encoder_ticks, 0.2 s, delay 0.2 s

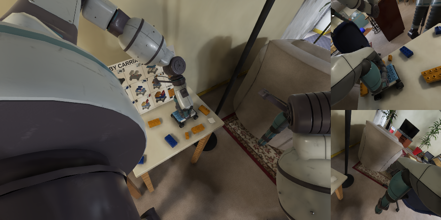R joints 57 9 -46 122 6 -115 49, 596 73 1000, 0 0 -100, 100 0 0, 119, tips 21 -14 152, 30 130 154, 6 130 155. L joints -44 103 24 110 131 -38 -95, 455 407 809, 1 0 -100, -2 100 0, 0, tips 24 -49 132, 29 -64 133, 9 -55 82. Torso joints 496. Base. Head 58 53. Camera 143 63 1454, 31 51 -80, 85 -52 0
2694,2145,1526,3438,2113,738,2603,119,21,-14,152,30,130,154,6,130,155,1542,3216,2326,3299,3543,1612,972,0,24,-49,132,29,-64,133,9,-55,82,496,0,0,2048,2713,2654

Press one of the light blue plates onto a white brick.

2695,2145,1525,3437,2113,738,2603,119,21,-14,152,30,130,154,6,130,155,1544,3211,2322,3302,3537,1613,973,0,26,-61,126,31,-54,128,9,-56,80,496,0,0,2048,2713,2654
